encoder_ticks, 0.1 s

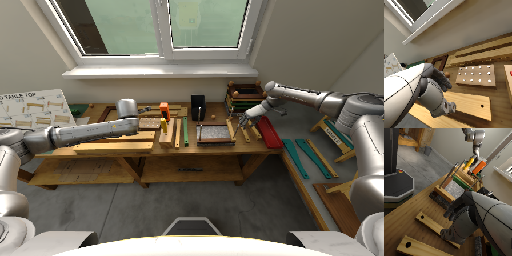R joints 67 57 -82 64 133 -66 -91, 668 -349 74, 0 0 -100, -10 100 0, 29, tips 15 28 134, 24 73 135, 7 74 135, -11 74 131. L joints 49 62 -68 117 32 -90 108, 624 317 123, 0 0 -100, -77 -63 0, 35, tips 14 -25 134, 25 -76 135, 7 -76 135, -11 -77 132. Torso joints 733. Base. Head 0 49. Camera 134 0 669, 66 0 -75, 0 -100 0
2816,2694,1120,2777,3565,1299,1013,29,15,28,134,24,73,135,7,74,135,-11,74,131,2604,2748,1274,3384,2416,1021,3281,35,14,-25,134,25,-76,135,7,-76,135,-11,-77,132,733,0,0,2048,2048,2601

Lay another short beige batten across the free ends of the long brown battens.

2785,2659,1135,2725,3553,1300,983,29,15,28,134,25,72,135,7,74,136,-12,74,131,2604,2748,1274,3383,2417,1021,3281,35,15,-25,134,25,-76,135,7,-76,135,-12,-78,132,733,0,0,2048,2048,2601
